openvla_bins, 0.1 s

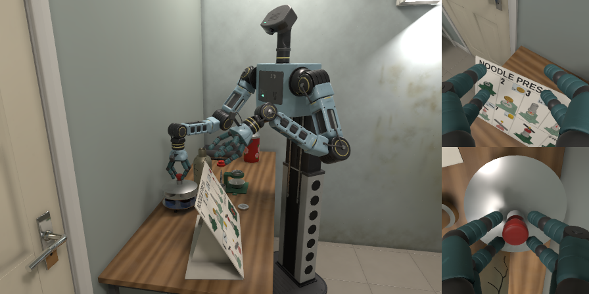R -201 137 1431, 0 96 28, -98 -6 20, 28, tips 18 -22 131, 19 22 131, -19 22 131, -19 -22 131. L -4 24 1015, -74 65 -17, -42 -25 87, 67, tips 19 42 131, 19 -42 131, -19 -42 131, -19 42 131. Base. Camera 684, -1 -96 -28

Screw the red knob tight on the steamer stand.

128 128 128 128 91 117 64 128 128 128 128 128 128 128 128 128 128 128 128 128 128 128 128 128 128 154 128 128 128 128 128 128 128 128 128 128 128 128 128 128 128
